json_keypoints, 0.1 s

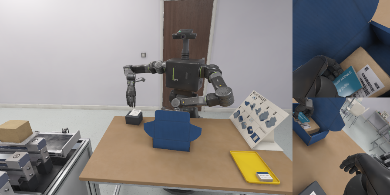R 379 -270 201, 0 0 -100, 82 58 0, 71, tips 15 4 124, 21 90 125, 4 90 125, -12 91 122, -28 91 108. L 428 125 61, -4 11 -99, -94 -35 0, 54, tips 14 -12 124, 21 -81 125, 4 -82 126, -12 -76 121, -27 -78 109. Base. Camera 1317 455 727, -78 -50 -37, -53 85 -3
{"right": {"points": [378.1, -270.1, 321.3, 341.2, -296.5, 201.2, 415.9, -243.7, 201.5], "thumb": [15.2, 3.5, 124.4], "index": [20.8, 89.9, 125.3], "middle": [3.8, 90.1, 125.0], "ring": [-12.3, 90.8, 121.6], "little": [-27.5, 91.4, 108.5]}, "left": {"points": [433.4, 111.5, 179.8, 393.5, 112.1, 60.7, 463.1, 137.9, 60.6], "thumb": [14.3, -12.1, 124.5], "index": [20.6, -81.1, 125.3], "middle": [4.4, -81.6, 125.5], "ring": [-12.1, -76.0, 121.5], "little": [-27.4, -77.5, 109.4]}, "base": [0.0, 0.0, 0.000]}

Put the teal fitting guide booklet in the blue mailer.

{"right": {"points": [377.9, -269.9, 321.3, 341.1, -296.6, 201.1, 416.0, -243.6, 201.4], "index": [20.8, 90.0, 125.3], "middle": [3.8, 89.9, 125.0], "ring": [-12.4, 90.6, 121.6], "little": [-27.7, 92.4, 108.4]}, "left": {"points": [433.3, 111.6, 180.0, 392.7, 111.9, 60.9, 463.5, 138.1, 60.8], "thumb": [15.3, -11.1, 124.5], "index": [20.6, -82.1, 125.3], "middle": [4.4, -82.4, 125.4], "ring": [-13.1, -78.0, 122.5], "little": [-27.4, -78.4, 109.5]}, "base": [0.0, -0.1, 0.000]}
